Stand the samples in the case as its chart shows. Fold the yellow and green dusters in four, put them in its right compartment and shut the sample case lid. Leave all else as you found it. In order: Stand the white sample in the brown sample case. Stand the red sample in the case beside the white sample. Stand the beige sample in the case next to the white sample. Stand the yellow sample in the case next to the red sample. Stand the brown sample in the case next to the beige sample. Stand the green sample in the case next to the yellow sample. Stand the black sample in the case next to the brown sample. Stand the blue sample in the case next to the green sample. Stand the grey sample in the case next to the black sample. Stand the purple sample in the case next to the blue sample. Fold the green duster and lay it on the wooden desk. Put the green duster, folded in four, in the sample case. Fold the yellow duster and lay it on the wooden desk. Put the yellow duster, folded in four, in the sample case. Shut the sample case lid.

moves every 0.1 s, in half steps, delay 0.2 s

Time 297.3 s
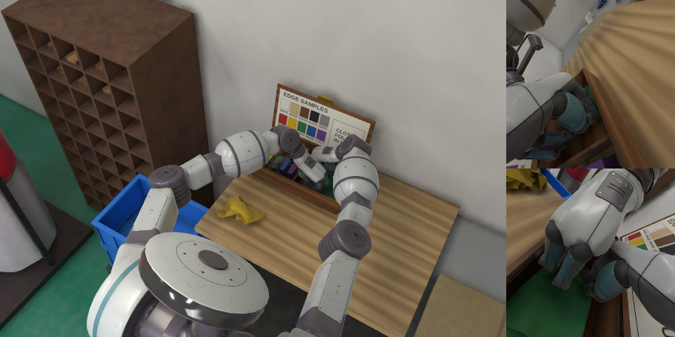C550 R574871557512597519417499555000t524544654i530564655m507563654e570798428 L563869540512597519416500553000t524448651i531430654m506432653e441810490

Rt498497499i500511499m499513500 Lt498510502i499495500m500492501
Rt498493500i501512500m499513500 Lt498513502i500493500m500491501
Rt498490501i501512501m500511501 Lt498515503i500493501m500492502
Rt499494501i500506501m500504501 Lt499507502i500496501m500497501
Rt500499500i500501500 Lt500502500i500499500
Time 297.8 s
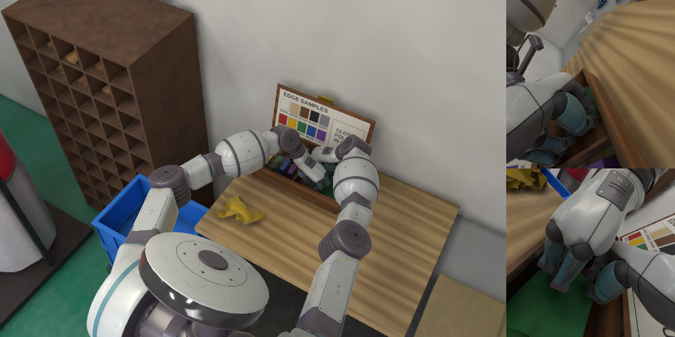C550 R574871557512597519417499555016t522540653i530576655m506577654e570798428 L563869540512597519416500553016t521460653i530423654m506423654e441810490

Rm500499500 Li500501500
Rt500501500
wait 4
R498496501 L497498503
R495490504 L494492502
R490484506499500498500 L490486506
R485480507 L488480507
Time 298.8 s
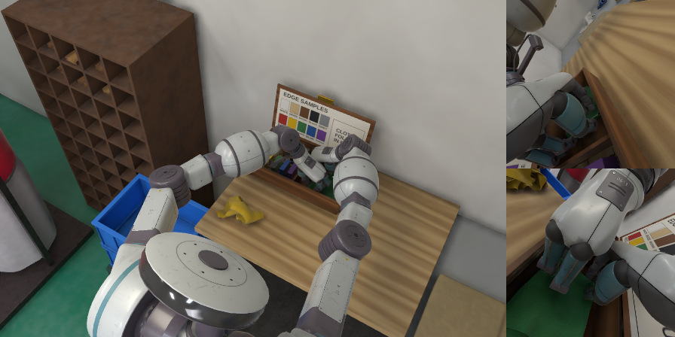C550 R574871557512597519417499555018t522539653i530578655m506578655e570798428 L562869540512597519416500553019t521462653i530423655m506422655e441810490

R485474507 L485476507499500498500
R490468506 L487472506
R496464501 L490470503e485482507
R497464497e537486488 L494468502
R502466493e538484486 L494468500
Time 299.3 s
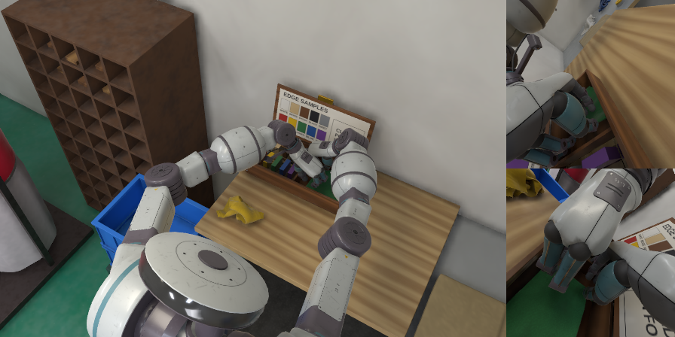C550 R570864559512597519417500555018t522539653i530578655m506578655e571795429 L559863541513597519416501553019t521462653i530423655m506422655e437807491

R502464493e534484487 L495468497
R504468489e535490486 L492468496
R505470488e538492483 L490470498
R510470487 L489470496
R513472484 L486472493
